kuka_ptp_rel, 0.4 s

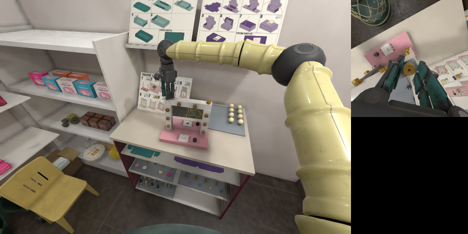R joints 112 15 75 79 112 85 -63, 814 83 289, 0 0 -100, 83 56 0, 33. Torso joints 677. Base. Camera 136 4 677, 78 4 -63, 5 -100 0

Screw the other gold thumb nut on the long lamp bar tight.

PTP_REL {A1 -2.86, A2 0.52, A3 4.30, A4 -0.19, A5 -3.39, A6 2.90, A7 -44.90}
